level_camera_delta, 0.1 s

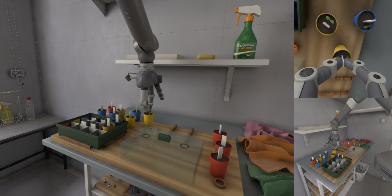R 12 175 661, 7 99 15, 36 -16 92, 0, tips 0 -12 176, 30 121 160, 0 10 177, -30 120 161. Base. Camera 294, 1 19 98, 100 -3 0

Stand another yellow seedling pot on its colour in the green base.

R500466500500500500500t500510495i500492506m500484493r500492506 B500500500
